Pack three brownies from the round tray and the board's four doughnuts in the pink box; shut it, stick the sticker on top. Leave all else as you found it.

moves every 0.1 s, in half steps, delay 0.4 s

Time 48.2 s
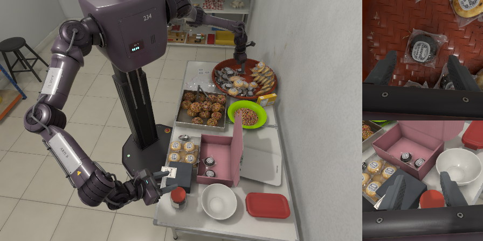C550 R486685334573551545553500415050e388625358 L596729564519598504520500402074e512636555

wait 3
L502514501500506500500
L506532502500512500500e518510485
L506540502500510500500
L504538501500506500500
L502532501501502498500
L500526500
L497514501
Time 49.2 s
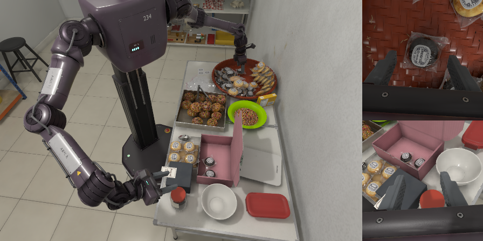C550 R486685334573551545553500415050e388626358 L597734564519598503515500401074e514637553

hold
hold
L498500499500500500465
hold
hold
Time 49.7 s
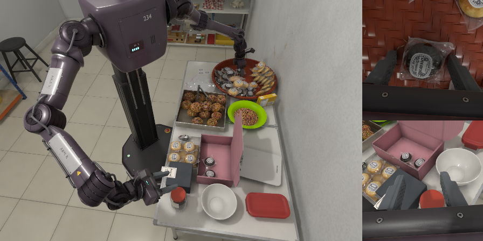C550 R486685334573551545553500415050e388626357 L598741564519598503513500401074e518639550

hold
hold
L498500499
hold
hold
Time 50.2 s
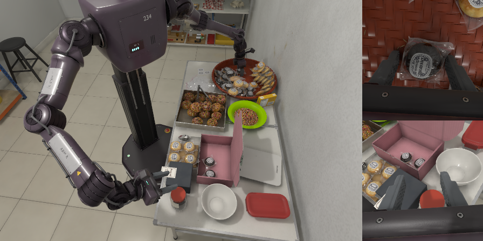C550 R486685334573551545553500415050e388626358 L598741564519598503513500401059e518639550

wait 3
L498496499
L498480499
L496460500
L493438502499504497500
L494424500499510497500e469480527
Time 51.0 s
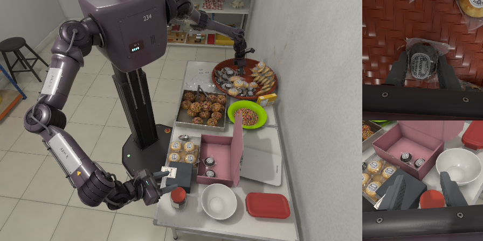C550 R486685334573551545553500415050e388626357 L598741564519598503513500401039e518639550

L494410498498518493500
L494400493498528489500
L490408481498532489500
L485424465498530489500e457496512
L481446446497526490500e456520497
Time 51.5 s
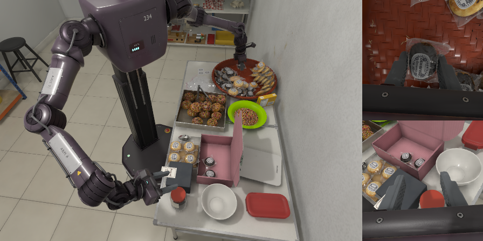C550 R486685334573551545553500415050e388626357 L597729564520598502510500400039e513636555

L477466430496522492500e460524492
L474484414498518493500
L470494403498518493500
L467498398498518493500
L465500398498518493500
